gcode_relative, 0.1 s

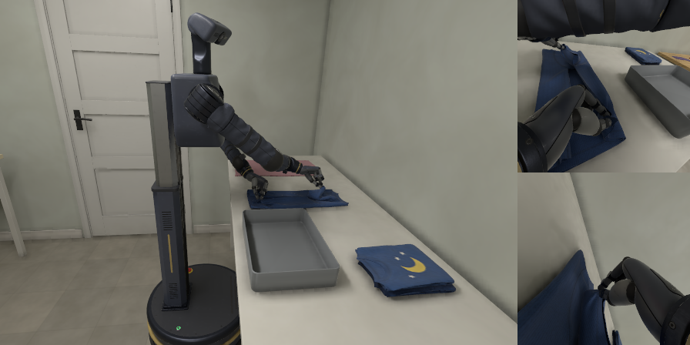R 615 52 62, 47 -53 -71, 88 32 34, 0, tips 9 43 124, 17 52 126, 6 45 63, -10 43 55, -22 42 51. L 299 -18 41, -6 -75 -66, -100 9 0, 0, tips 14 -37 125, 16 -52 126, 6 -45 63, -10 -43 56, -22 -42 51. Base. Camera 135 -1159 592, 12 93 -35, 99 -12 4

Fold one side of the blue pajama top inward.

T1 G91 G1 X0.6 Y0.5 Z-4.4 A-0.2 B-0.1 C-0.1 S0.0
T2 G91 G1 X-0.2 Y0.2 Z-1.7 A-0.5 B0.3 C0.0 S0.0
